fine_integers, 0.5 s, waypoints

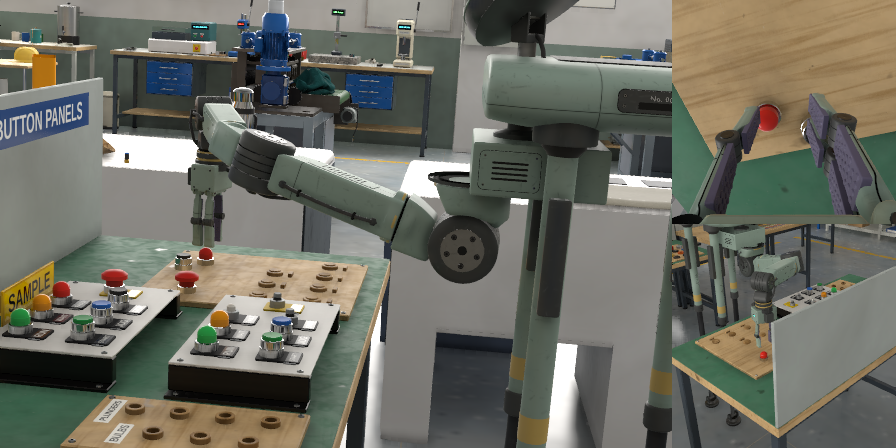R 729 -378 68, -1 0 -100, 24 97 0, 46. Base. Camera 253 1642 532, 11 -97 -20, -99 -12 6
72866,-37799,6756,-3841,-31095,-7,4633,0,0,0

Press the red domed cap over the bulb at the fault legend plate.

74194,-40332,6007,-4002,-31141,36,4633,31,6,-4
